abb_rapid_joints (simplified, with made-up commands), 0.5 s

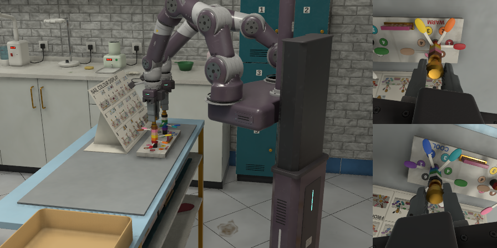R joints -27 47 18 70 0 45 152, 502 32 159, 0 0 -100, -82 57 0, 27. L joints -2 16 44 93 0 27 -158, 418 179 160, 1 0 -100, -34 94 0, 27. Torso joints 821. Base. Camera -841 1406 698, 63 -71 -31, -75 -66 -1
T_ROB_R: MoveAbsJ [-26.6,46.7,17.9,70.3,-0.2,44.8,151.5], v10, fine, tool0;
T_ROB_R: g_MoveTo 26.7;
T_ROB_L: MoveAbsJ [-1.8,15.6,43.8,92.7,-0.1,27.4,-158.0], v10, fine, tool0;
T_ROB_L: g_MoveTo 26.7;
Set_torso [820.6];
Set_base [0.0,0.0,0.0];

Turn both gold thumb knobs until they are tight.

T_ROB_R: MoveAbsJ [-26.6,46.8,17.8,70.2,-0.3,45.0,151.6], v10, fine, tool0;
T_ROB_R: g_MoveTo 41.7;
T_ROB_L: MoveAbsJ [-1.7,15.6,43.8,92.7,0.1,27.5,-158.2], v10, fine, tool0;
T_ROB_L: g_MoveTo 41.7;
